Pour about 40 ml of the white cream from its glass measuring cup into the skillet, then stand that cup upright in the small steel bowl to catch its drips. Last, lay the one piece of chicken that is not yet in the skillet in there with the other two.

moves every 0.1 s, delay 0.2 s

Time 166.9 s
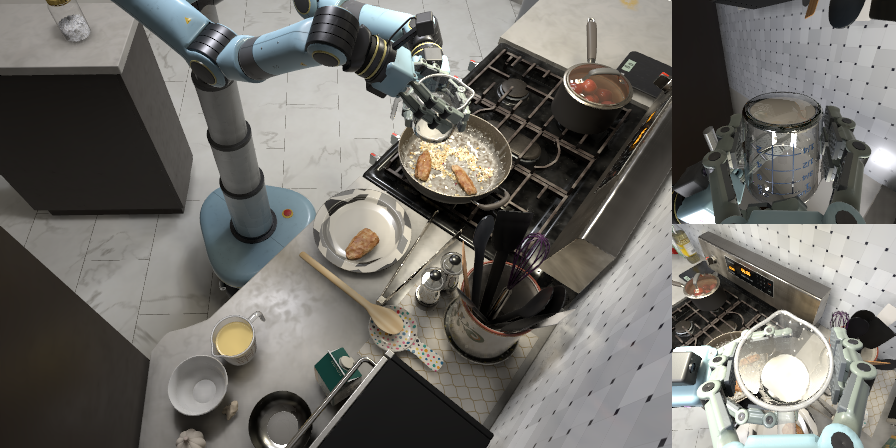C558 R544643401585553499499500400088e439653441 L539653399500500400600500500078e485667513

hold
hold
hold
hold
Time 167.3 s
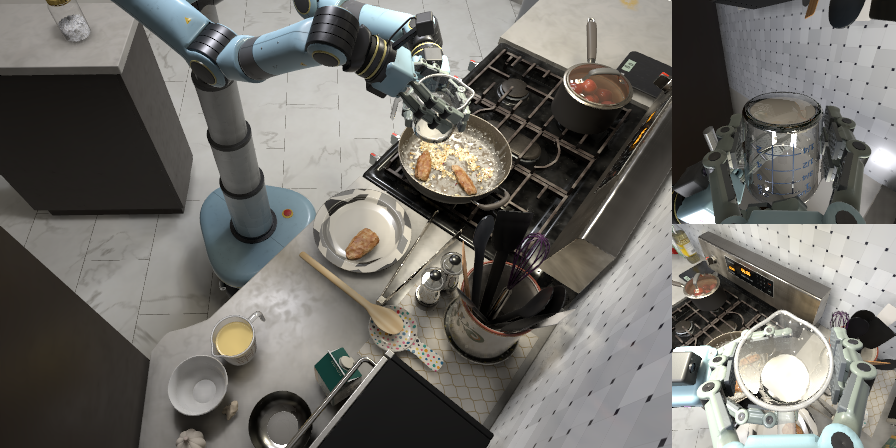C558 R544643401585553499499500400088e439653441 L539653399500500400600500500078e485667513

hold
hold
hold
hold
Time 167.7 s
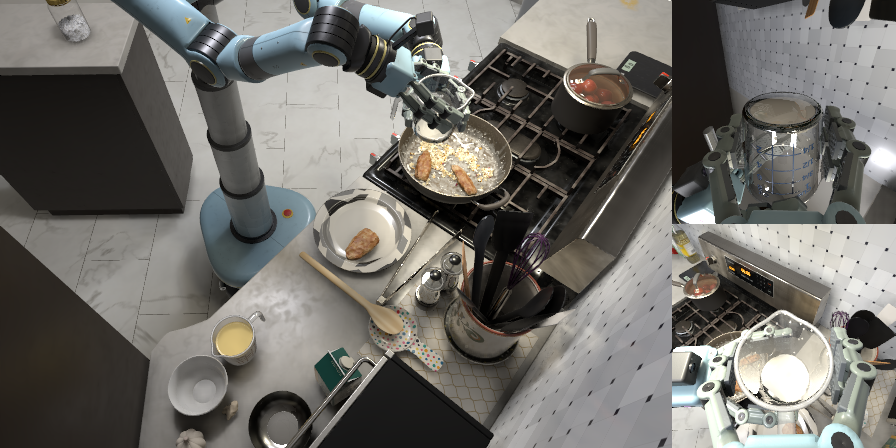C558 R544643401585553499499500400088e439653441 L539653399500500400600500500078e485667513

hold
hold
hold
hold
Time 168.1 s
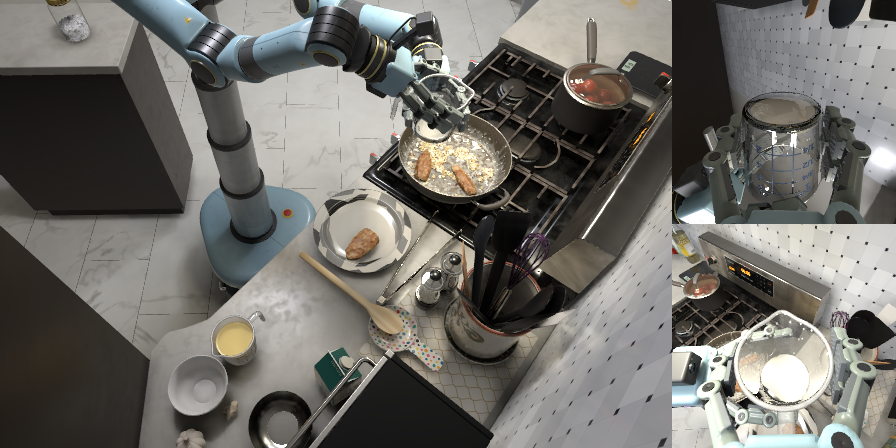C558 R544643401585553499499500400088e439653441 L539653399500500400600500500078e485667513

hold
hold
hold
hold
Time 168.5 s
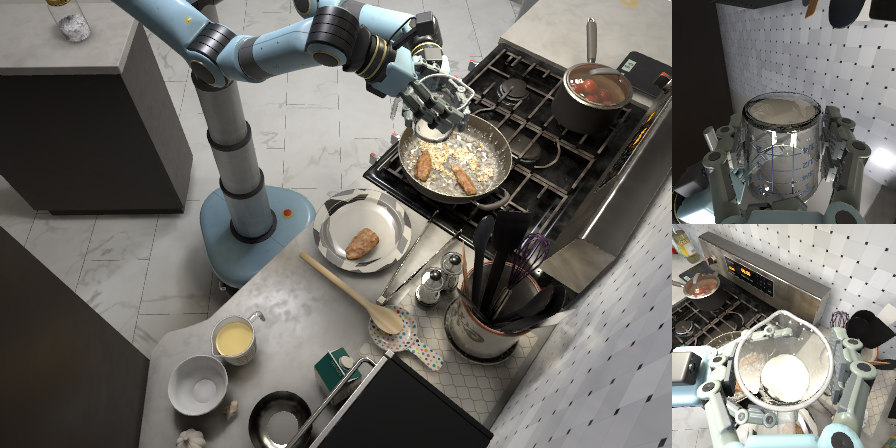C558 R544643401585553499499500400088e439653441 L539653399500500400600500500078e485667513

hold
hold
hold
hold
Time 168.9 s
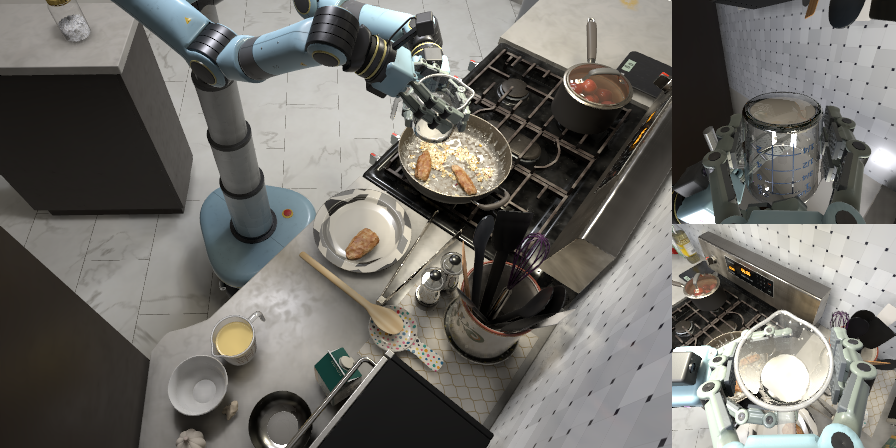C558 R544643401585553499499500400088e439653441 L539653399500500400600500500078e485667513

hold
hold
hold
hold
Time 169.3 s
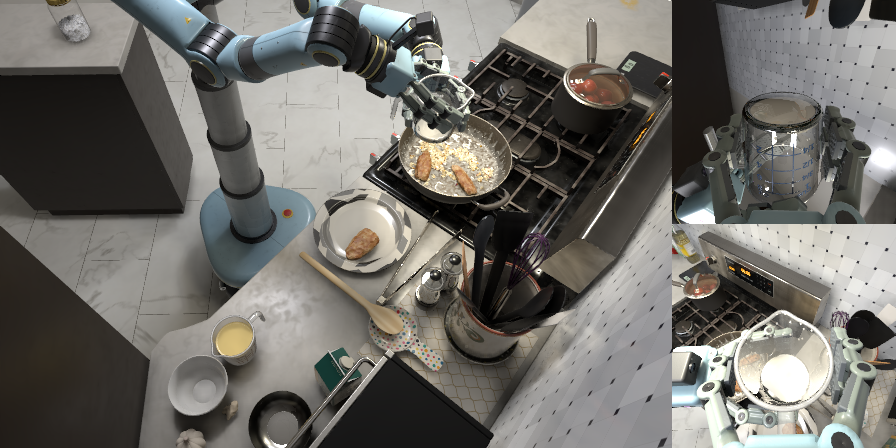C558 R544643401585553499499500400088e439653441 L539653399500500400600500500078e485667513

hold
hold
hold
hold
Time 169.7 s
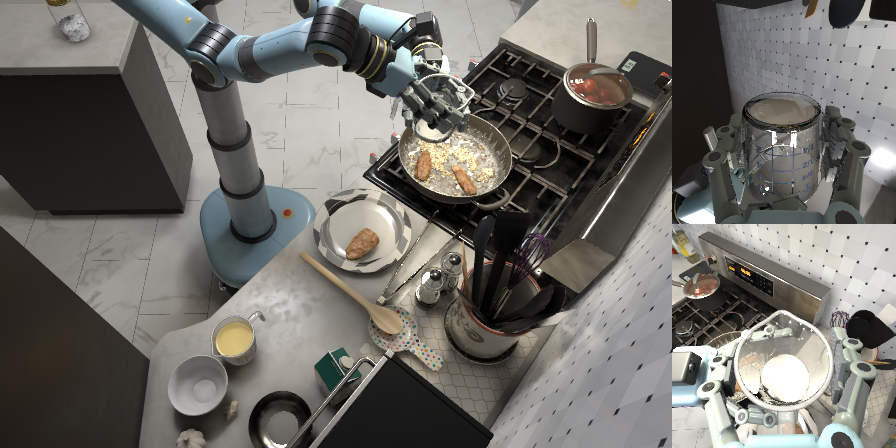C558 R544643401585553499499500400088e439653441 L539653399500500400600500500078e485667513

hold
hold
hold
hold
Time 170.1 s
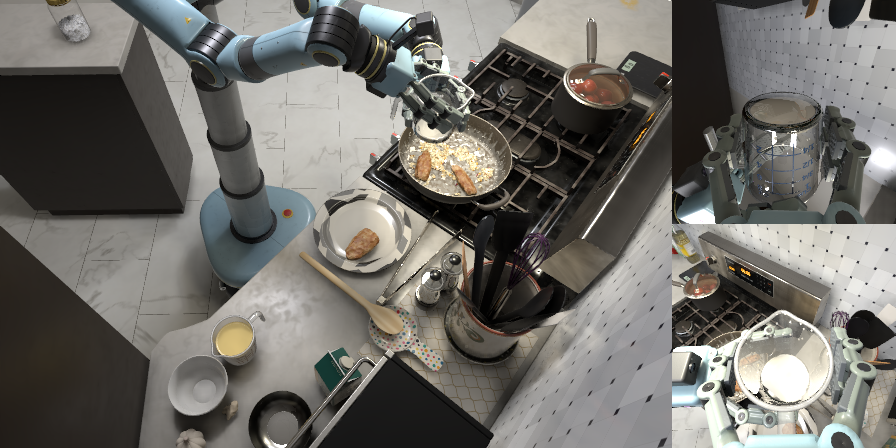C558 R544643401585553499499500400088e439653441 L539653399500500400600500500078e485667513

hold
hold
hold
hold
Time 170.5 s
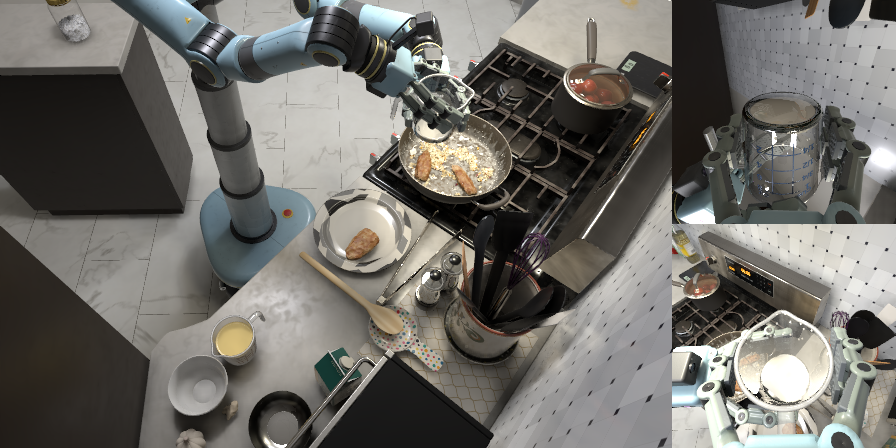C558 R544643401585553499499500400088e439653441 L539653399500500400600500500078e485667513

hold
hold
hold
hold
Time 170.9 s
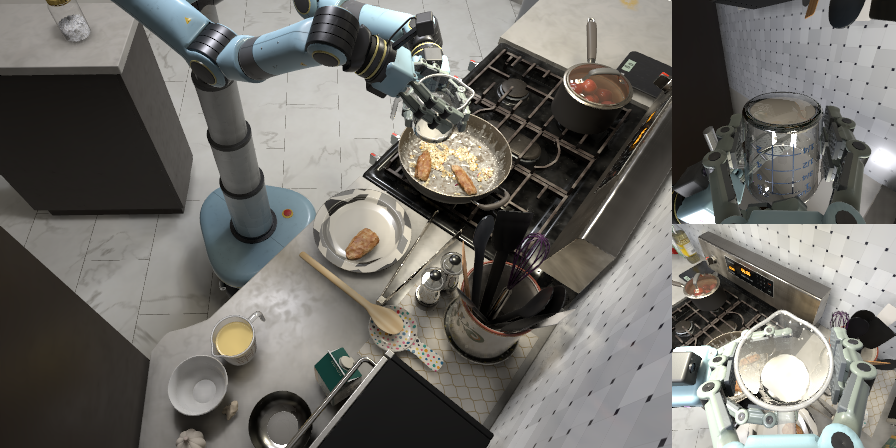C558 R544643401585553499499500400088e439653441 L539653399500500400600500500078e485667513

hold
hold
hold
L499500501500501500513
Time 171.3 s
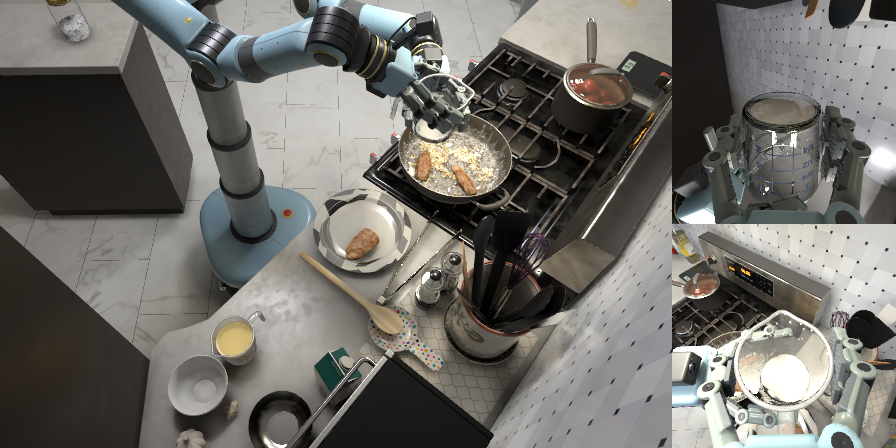C558 R544643401585553499499500400088e439653441 L539653399500500400600500500078e485667513

hold
hold
hold
L499499503
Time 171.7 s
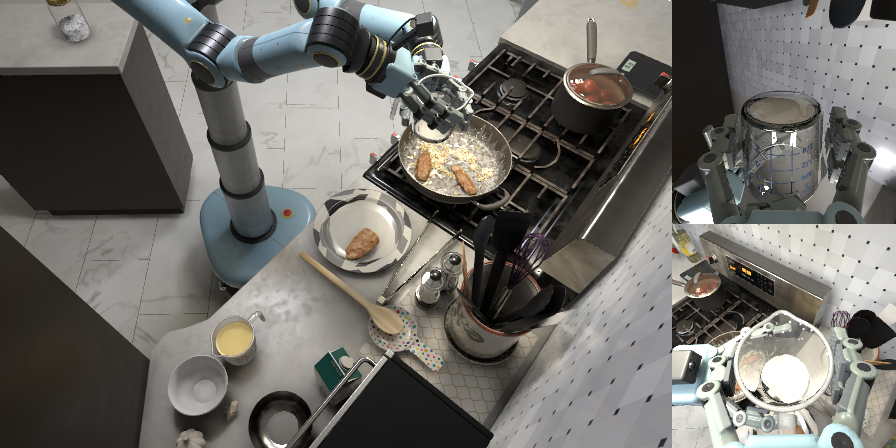C558 R544644401585553500499500400088e439653441 L539653399499500400600500499091e485666513

L499499508
L499500518
L500499530
L500499538
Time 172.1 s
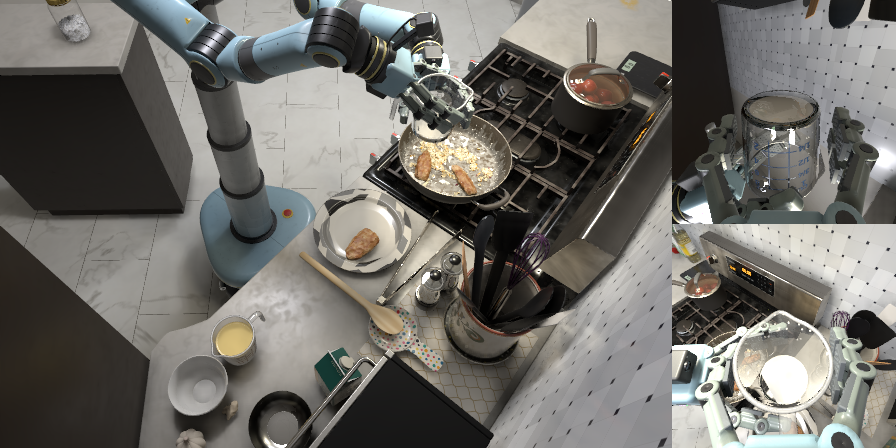C558 R544644401585553500499500400087e439653441 L539653401499500400600500499091e485667513

L499499542500500501500
R497498499 L499499534501501506500
R494497494500501500500 L498500517504503517500
R488496485500503500500 L498500499507504526500
